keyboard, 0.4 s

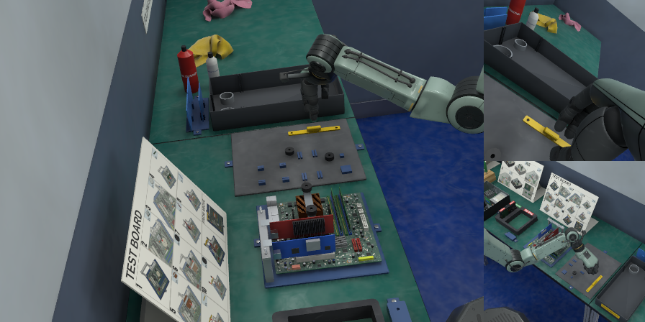R 80 883 1345, -3 100 -1, -3 1 100, 22, tips 20 36 148, 31 77 150, 9 77 150, -13 49 79. Base. Camera 991, -8 61 79, 99 12 0

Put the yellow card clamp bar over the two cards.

> d5 f37 w47 l2 x1
